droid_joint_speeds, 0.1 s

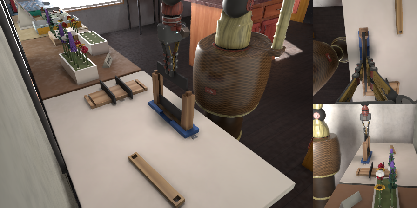R joints 7 8 11 127 1 32 99, 444 -47 234, 2 0 -100, 96 -29 2, 7. Torso joints 305. Base. Camera 1081 458 628, -60 -57 -56, -66 75 -4

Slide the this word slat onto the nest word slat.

[0.01, 0.06, 0.06, 0.00, 0.00, -0.12, -0.01, 1.00, 0.000, 0.000, 0.000, 0.00]
